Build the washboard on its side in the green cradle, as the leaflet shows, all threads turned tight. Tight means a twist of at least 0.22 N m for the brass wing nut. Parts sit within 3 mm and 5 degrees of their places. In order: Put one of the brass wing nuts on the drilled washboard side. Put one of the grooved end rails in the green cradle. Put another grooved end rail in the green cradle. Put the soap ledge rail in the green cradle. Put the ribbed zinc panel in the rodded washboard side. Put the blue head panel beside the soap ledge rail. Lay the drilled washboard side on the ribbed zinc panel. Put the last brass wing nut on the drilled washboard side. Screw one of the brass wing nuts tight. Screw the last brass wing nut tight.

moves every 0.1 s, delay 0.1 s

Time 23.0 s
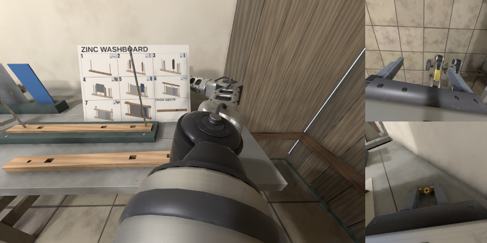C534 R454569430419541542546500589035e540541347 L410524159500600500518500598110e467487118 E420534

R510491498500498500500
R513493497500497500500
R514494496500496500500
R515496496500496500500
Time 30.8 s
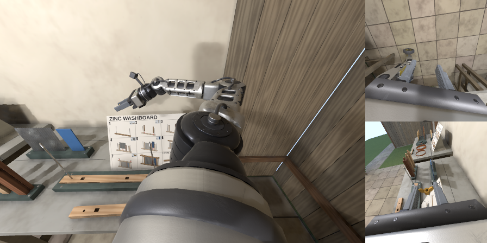C534 R424567369409541489488500599035e542541347 L421568126500600500404500528050e488510101 E420534

R463504463500492500500 L505521483500480500500
R465504466500492500500 L503513489500486500500
R473503474500494500500 L501506495500493500500
R483502483500496500500
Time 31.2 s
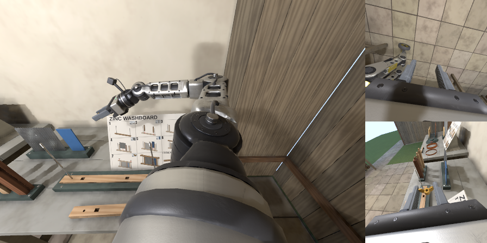C534 R408569354411541479477500597035e529538352 L423576120500600501400500501050e492507102 E420534

R492501491
hold
hold
hold
B503500503
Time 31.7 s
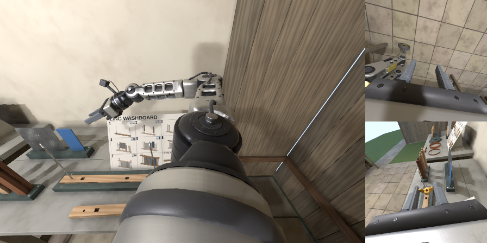C534 R405569351412541477474500597035e524537353 L423576120500600500400500501050e491507102 E420534

B510500512
B521500525
L499501500 B533501539
R497501499 L499501499 B544502550
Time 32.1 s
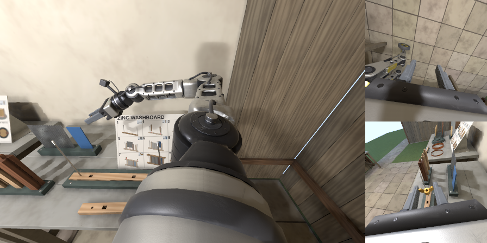C534 R405569351412541477474500597035e527538352 L423576120500600500400500501050e491507102 E420534

B552503560
R498500499 L500500499 B558504568
L500500500500499500500 B562504573
R499500499 B564504576
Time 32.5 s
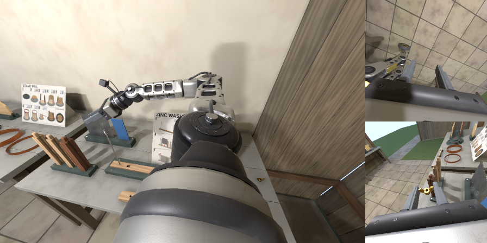C534 R405569350412541476474500597035e531537352 L423576120500600500400500501050e492507102 E420534

L500501499 B564505576
B563505574
B559504569
L500500500 B553503563
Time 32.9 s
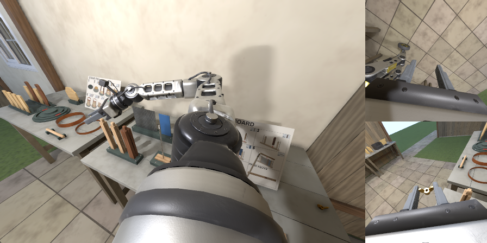C534 R405569350412541476474500597035e531537352 L423576120500600500400500500050e492507102 E420534

B545502554
R502499500 B536502542
R502499501 L501500500 B525501530
B514500517
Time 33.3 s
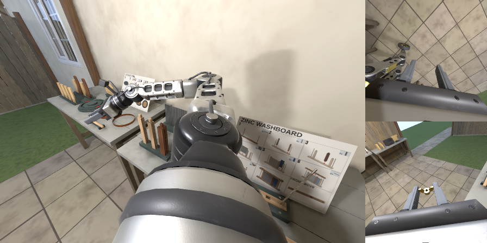C534 R405569350412541477474500597035e527537353 L423576120500600500400500500050e493507102 E420534

R503499501 L500499501500501500500 B504500505
R503499501 B500500496
B500500490
L500500500 B502500485
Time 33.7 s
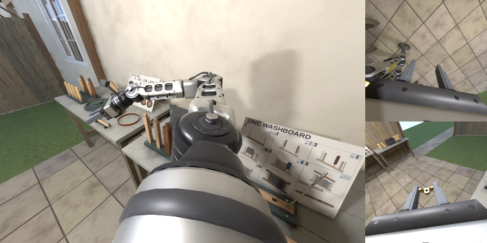C534 R405569351412541477474500597035e524537353 L423576120500600501400500501050e492507102 E420534

B503500480
B504500476
R501500501 B504500471
B504500466
